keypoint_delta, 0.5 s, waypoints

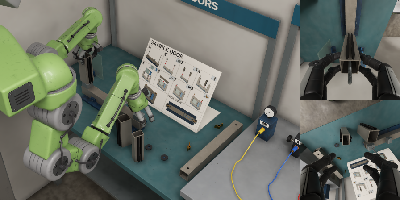R -24 1112 1240, 19 94 29, -50 -16 85, 70, tips 18 -43 147, 18 43 146, -18 43 147, -18 -43 146. L -298 1134 1662, -23 95 20, -67 -1 -74, 38, tips 18 27 146, 18 -28 146, -18 -28 146, -18 27 146. Base. Camera 2121, 1 64 77, 100 -1 0

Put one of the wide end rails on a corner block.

R500500500t500500499i500500500m500500499r500500500 L500510500510501511490500489t500485495i500522493m500522493r500479493 B500500500
